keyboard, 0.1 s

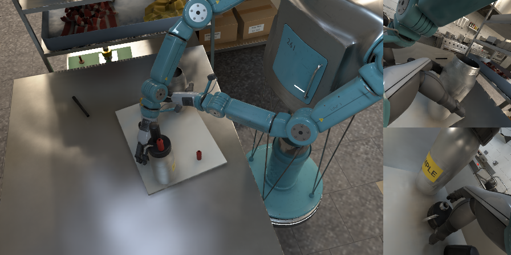R -182 1020 653, 0 100 0, -43 0 -90, 96, tips 15 -12 123, 23 106 124, 6 106 125. L -88 942 869, -25 44 86, 96 -1 29, 96, tips 15 12 123, 21 -106 124, 4 -106 125. Base. Camera 1888, -3 81 59, 100 3 0

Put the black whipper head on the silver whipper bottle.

R> f2 L> a1 f1 w5
